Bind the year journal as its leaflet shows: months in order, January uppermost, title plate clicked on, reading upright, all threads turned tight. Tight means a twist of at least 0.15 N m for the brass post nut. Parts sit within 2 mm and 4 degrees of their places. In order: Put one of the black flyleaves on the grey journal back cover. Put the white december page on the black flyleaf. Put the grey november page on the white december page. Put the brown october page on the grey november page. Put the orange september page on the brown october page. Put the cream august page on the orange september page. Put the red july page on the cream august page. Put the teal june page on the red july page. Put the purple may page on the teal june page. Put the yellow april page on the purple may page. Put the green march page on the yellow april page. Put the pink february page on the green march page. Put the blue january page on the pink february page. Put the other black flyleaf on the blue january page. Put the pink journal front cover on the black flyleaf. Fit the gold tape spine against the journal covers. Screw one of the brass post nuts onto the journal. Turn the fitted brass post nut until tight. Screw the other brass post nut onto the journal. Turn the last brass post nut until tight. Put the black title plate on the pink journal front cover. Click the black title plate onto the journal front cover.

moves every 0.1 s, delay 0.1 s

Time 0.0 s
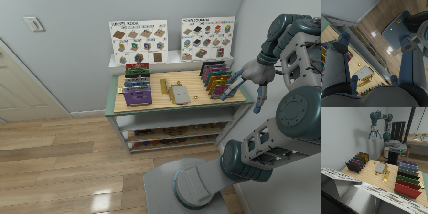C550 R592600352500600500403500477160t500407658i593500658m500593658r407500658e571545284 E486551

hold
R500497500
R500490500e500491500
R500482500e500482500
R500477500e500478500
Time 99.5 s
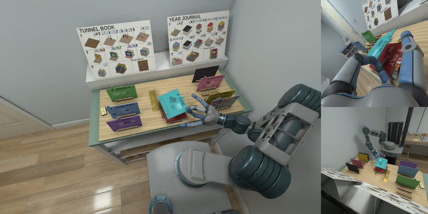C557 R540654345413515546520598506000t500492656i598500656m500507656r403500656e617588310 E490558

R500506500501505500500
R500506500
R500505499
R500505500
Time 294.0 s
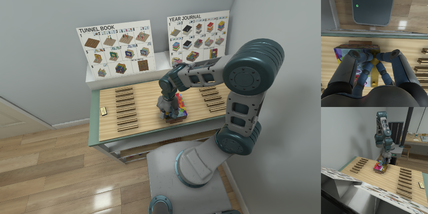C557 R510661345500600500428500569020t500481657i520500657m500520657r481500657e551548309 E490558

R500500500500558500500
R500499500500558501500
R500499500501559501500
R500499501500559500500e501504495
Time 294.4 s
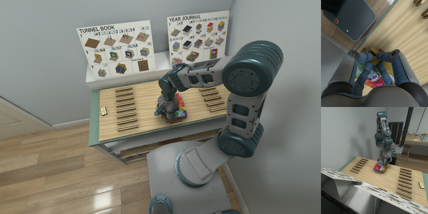C557 R510661344500600500506500600020t500481657i520500657m500520657r481500657e551549308 E490558

R500499501500559500500
R500499500501559500500
R500499500501559501500
R500499500500559501500
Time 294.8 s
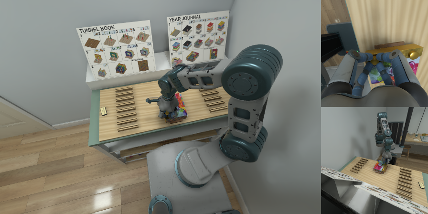C557 R510661344501600501581499559020t500481657i520500657m500520657r481500657e551550307 E490558

R501499500500559501500
R501499500500559500500
R501499500500559500500e501504494
R500499500500546500500
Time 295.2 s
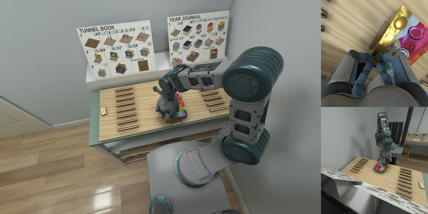C557 R510661344500600500597500476020t500481657i520500657m500520657r481500657e552551306 E490558

R500499500501522500500
R500499500500505500500
R500499500
R500499500500500500500
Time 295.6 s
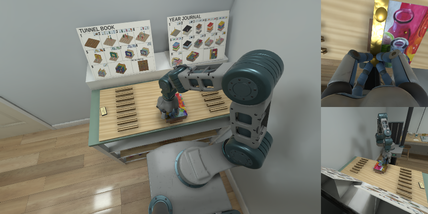C557 R510661344500600500590500457020t500481657i520500657m500520657r481500657e551551305 E490558

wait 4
R500498500
hold
hold
R500498500500499500500t500505498i492500496m500492496r509500496
R500498500500494500500t500502499i497500499m500497499r503500499
R500498500500475500500t500499500i501500500m500501500r499500500
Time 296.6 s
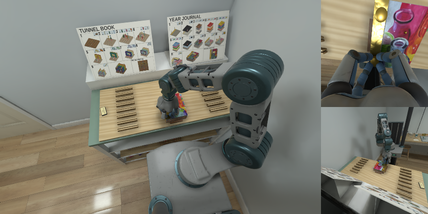C557 R510661345500600500591500459020t500481657i520500657m500520657r481500657e552551305 E490558

R500499500500454500500t500497500i503500500m500503500r497500500
R500499500500443500500t500496500i504500500m500503500r497500500
R500500500500441499500t500497500i503500500
R500500500500441499500t500498500r497500500
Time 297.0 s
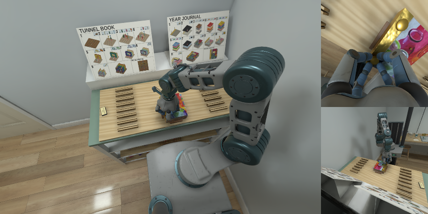C557 R510660345500600500597500525026t500478657i523500657m500523657r478500658e552550307 E490558

R500501500500441500500t500498500m500501500e500500501
R500500500499441500500
R501500500500441500500i501500500
R500500500500441500500m500501500
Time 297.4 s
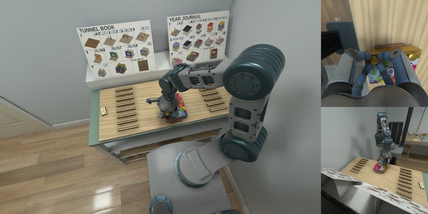C557 R510660345500600500543500590030t500475657i524500657m500524657r475500658e552549308 E490558

R500500500500442499500
R500500500500442499500
R500500500500441499500
R500500500500441500500
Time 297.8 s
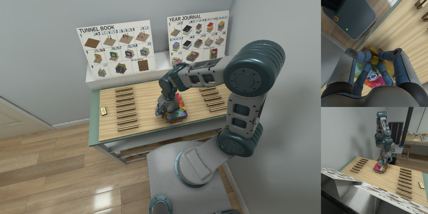C557 R511661345500600500458500591031t500475657i525500657m500525657r475500658e552548309 E490558

R500500500500441500500e500500500
R500500500500441499500
R500499500500441499500
R500500500500442499500
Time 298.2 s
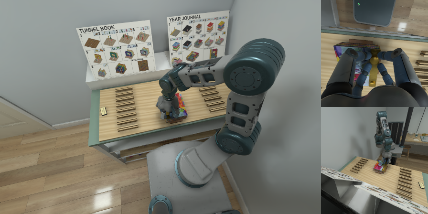C557 R511661345500600501403500526031t500475657i525500657m500525657r475500658e552547310 E490558

R500500500500442500500
R500500500500441500500
R500500500500441499500
R500500500500441499500
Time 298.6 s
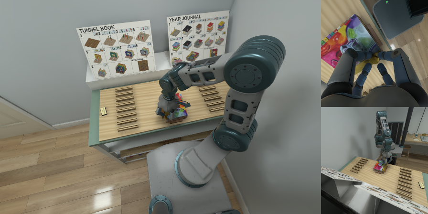C557 R510661345500600500418500442031t500475657i525500657m500525657r475500658e551546311 E490558

R499500500500441500500e500501499
R500500500500442500500
R501500500500442500500
R500500500500441500500
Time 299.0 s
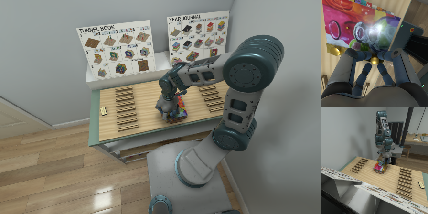C557 R510661345500600500491500400031t500475657i525500657m500525657r475500658e551546311 E490558

R499500500500445500500
R500499500500466500500
R500500500500488500500
hold
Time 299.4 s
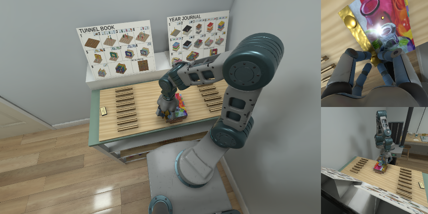C557 R510660345500600500552500415031t500475657i525500657m500525657r475500658e551546311 E490558

hold
hold
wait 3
R501501501
hold
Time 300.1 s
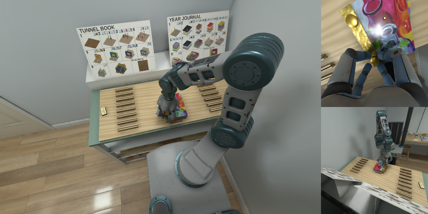C557 R510661345500600500552500415031t500475657i525500657m500525657r475500658e551546311 E490558

R500500500
hold
Rt500504500i496500500m500496500r505500500
R501500501500501500500
R501500501500514500500t500504500m500496500r505500500
R500500500500537500500t500504500i496500500m500496500r506500499
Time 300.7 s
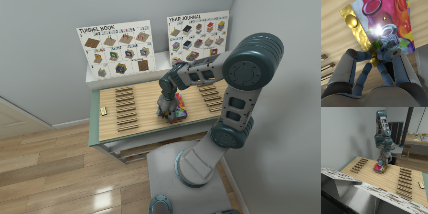C557 R511661345500600500550500413025t500478657i522500657m500522657r478500658e551546311 E490558

R500500500500553500500t500504500i496500500m500501500r501500499
R500500500500558500500t500504500i496500500m500501500e501503497
R501501500500559500500t500501499i497500498m500495498r505500498
R500500499500559500500t500503498i492500496m500489496r510500496
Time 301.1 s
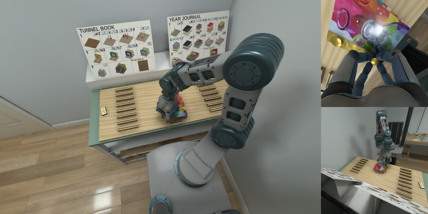C557 R511661345500600500475500403023t500481658i520500658m500523658r479500658e551547310 E490558

R499500500500559500500t500506496i489500494m500485493r515500493
R500500501500559500500t500507496m500487494r514500494
R500500501500559500500
R500499501500559500500t500506497e501503497
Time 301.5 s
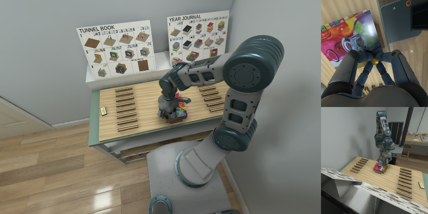C557 R511661345500600500410500457020t500481656i520500657m500520657r481500657e551547311 E490558

R500499501500559500500r512500495
R500499500501559500500i488500494
R500500501500558500500
R500499501500558501500
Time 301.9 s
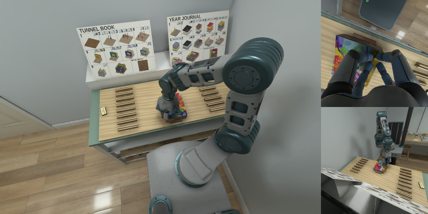C557 R511661345501600500409501541020t500481656i520500657m500520657r481500657e551548310 E490558

R500499501500559501500
R500499501500559500500e501503496
R500499501500559500500
R500499501501559501500
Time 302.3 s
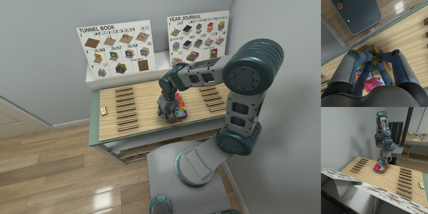C557 R511661345501600500473500596020t500481656i520500657m500520657r481500658e551549309 E490558

R500500501501559501500
R500499501501559500500
R500499502500559500500
R501499502500559501500e502504495
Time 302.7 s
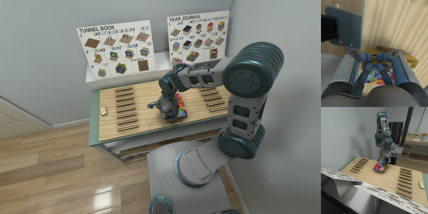C557 R511661345501600500556499583020t500481656i520500657m500520657r481500658e551549308 E490558

R501499501501559501500
R501499501501559500500
R500500502500559500500
R500499501500559501500
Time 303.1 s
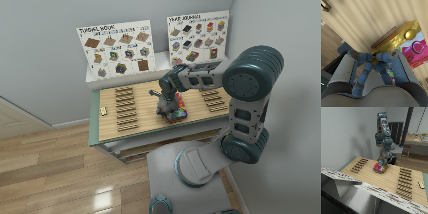C557 R511661345501600500600499510020t500481656i519500657m500520657r481500658e552550307 E490558

R500499501501546501500
R500499501501522500500
hold
R500499501500500500500
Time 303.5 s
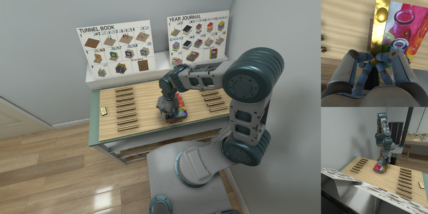C557 R511661345500600500591500458020t500481656i519500657m500520657r481500658e552551306 E490558

hold
hold
Rt500503499i494500498m500494498r507500497
R500499501500494500500t500499500i499500500m500499500r499500500
R500499501500474500500t500498500i502500500m500502500r498500500
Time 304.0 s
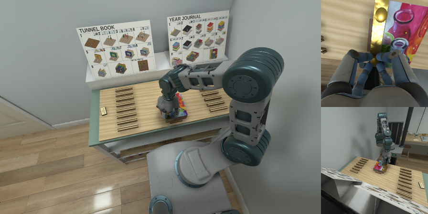C557 R511661345500600500592500461021t500481657i520500657m500521658r480500658e552551306 E490558

R500500501500452500500t500496500i504500500m500503500r497500500e500500500
R500500500500442500500m500503499
R500500499500441500500t500498500i502500500r499500499
R500500500500441500500r497500500
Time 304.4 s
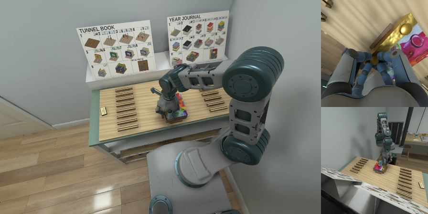C557 R511661345500600500593500536028t500477657i523500657m500524657r477500658e552550307 E490558

R500500500500441500500t500499500i501500500m500501500
R501500500500441499500r498500499
R500500500500442499500t500499501
R500500500500442500500t500499501e500500501
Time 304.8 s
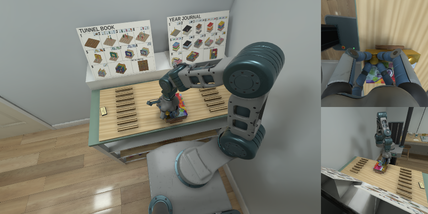C557 R511661345500600500532499595029t500476657i524500657m500524657r474500657e552549308 E490558

R500500500500441500500i501500500
R500500500500441500500
R499500500500441499500
R500500500500441499500r501500501
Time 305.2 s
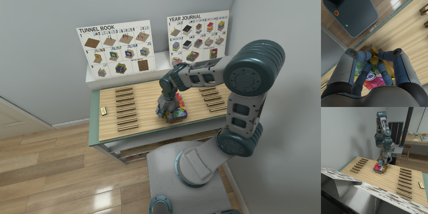C557 R511661345500600501447499585030t500475658i525500657m500524657r474500657e552548309 E490558

R501500500500441499500
R500500500500441499500
R500500500500442499500e499501500
R500500500500442500500
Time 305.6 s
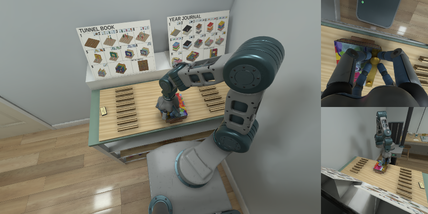C557 R511661345500600501401500514030t500475658i525500657m500524657r475500658e552547310 E490558

R500500499499441500500
R499500500500441499500
R499500501500441500500
R501500500500441500500
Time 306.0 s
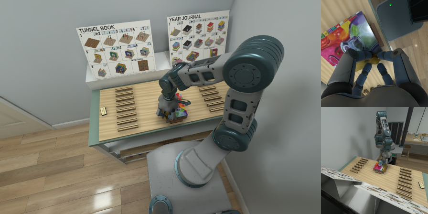C557 R511661345500600500426500433030t500475658i525500657m500524657r475500658e551547311 E490558

R501500500500441500500
R500499500500442499500
R500499499500442499500
R500500500500441500500
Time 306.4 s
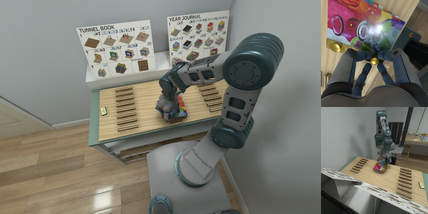C557 R511661345501600500503500400030t500475658i525500657m500524657r475500658e551546312 E490558

R500500500500445500500
R500500500500466500500
R500500500500487500500
hold
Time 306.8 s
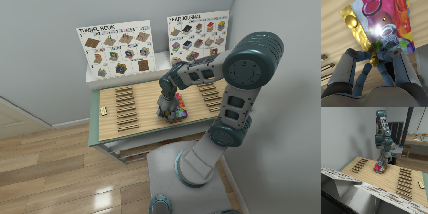C557 R511661345500600500554500416030t500475658i525500657m500524657r475500658e551546312 E490558

R500500500
Rt500505500i496500501m500496501r506500500
R500500499500502500500
R500500499500506500500t500506499i495500500r506500499
R500500499501526500500t500506500i494500500m500495500e501503496
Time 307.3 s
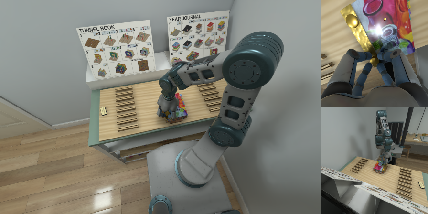C557 R511661345500600500552500415023t500479658i522500658m500522658r479500658e551545312 E490558

R500501500500547500500t500501500i494500500m500499500r501500500
R501500499500557501500t500502499i495500498m500494498r506500498
R500501500500558501500t500506496i491500495m500490495r511500495
R500500500500559500500t500509495i487500492m500486493r515500493
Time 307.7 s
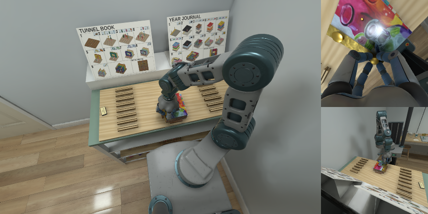C557 R511661344500600500487500401021t500480658i520500659m500521658r480500658e551546311 E490558

R500500500500559500500
R500500500500559500500i488500494m500488494r513500494
R500499500500559500500e501503496
R500499500500559500500
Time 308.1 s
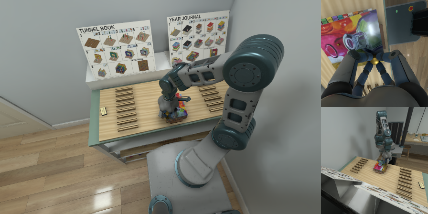C557 R511661345500600501416501446020t500481657i520500657m500520658r481500658e551547310 E490558

R500499499500559501500
R499500500500559501500
R499499500500559501500
R499499500500559500500
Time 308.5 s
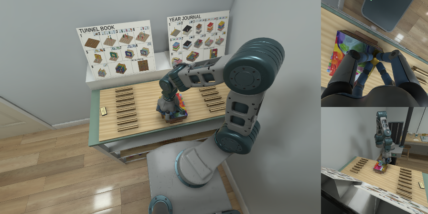C557 R511661344500600501405500531020t500481657i520500657m500520657r481500658e551548309 E490558

R499499500500559500500
R499499500500559501500e501503496
R500499500500559501500
R501499499500559501500
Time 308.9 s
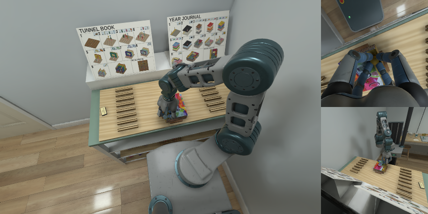C557 R511661345500600501463499593020t500481657i520500657m500520657r481500658e551549308 E490558

R500500500500559501500
R500499500500559501500
R500499500500559500500e501504496
R500499500500559500500
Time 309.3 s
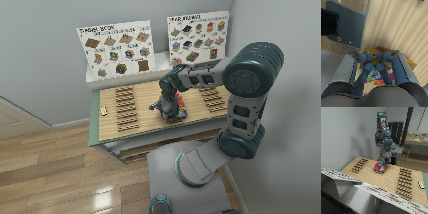C557 R511661344500600500548500588020t500481657i520500657m500520657r481500658e552549307 E490558

R500499500500559501500
R500500500500559501500
R500499500500559500500
R500499500500559500500e500503494
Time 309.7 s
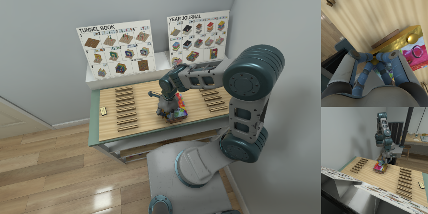C557 R511661344500600500598500519020t500481657i520500657m500520657r481500658e552550307 E490558

R501499500500555500500
R501499500501535500500
hold
hold
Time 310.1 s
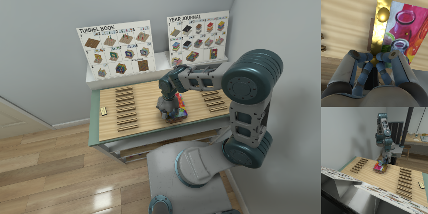C557 R511661344500600500590500457020t500481657i520500657m500520657r481500658e552551305 E490558

hold
R500499500500499500500t500504498i494500497m500494497r507500497
R500499500500494500500t500501500i501500500m500501500r501500500
R500499500500474500500t500498500i502500500m500502500r498500500
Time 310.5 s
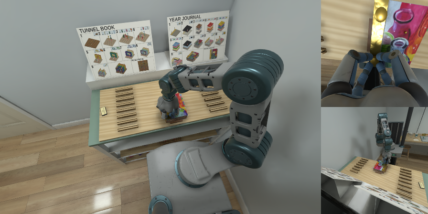C557 R511661344500600500591500459020t500481657i520500658m500520658r481500658e552551305 E490558

R500500500500453500500t500496500i504500500m500504500r496500500
R501500500500444500500t500496500
R500500500500442500500t500497500r497500500
R500500500500441500500r497500500e500499502
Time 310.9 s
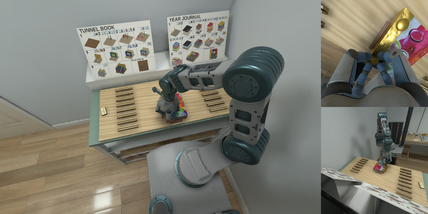C557 R511661344500600501597500524028t500477657i524500658m500524658r477500658e552550307 E490558

R500500500500441499500t500499500i501500500
R500500500500441499500
R500500500500441500500
R500500500500441500500
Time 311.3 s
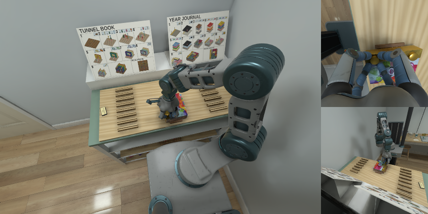C557 R511661345500600501543499590030t500476657i525500658m500525658r475500658e552549308 E490558

R500500500500441499500
R500500500500441499500e499501501
R500500500500441499500
R500500499500441500500
